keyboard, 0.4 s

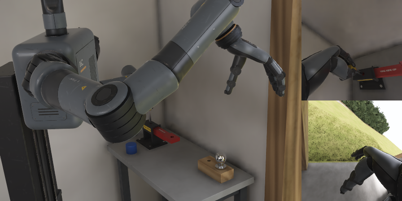R 233 301 894, 0 100 0, 100 0 -9, 96, tips 17 -13 122, 29 106 123, 6 107 125, -18 107 121. L -50 652 1767, 0 100 1, -60 1 -80, 8, tips 16 -34 123, 24 -55 123, 6 -64 125, -14 -43 56. Base. Camera 1713, -2 33 94, 100 7 0

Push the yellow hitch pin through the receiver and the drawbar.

L> d4 f10 s2 i3 j1 x8
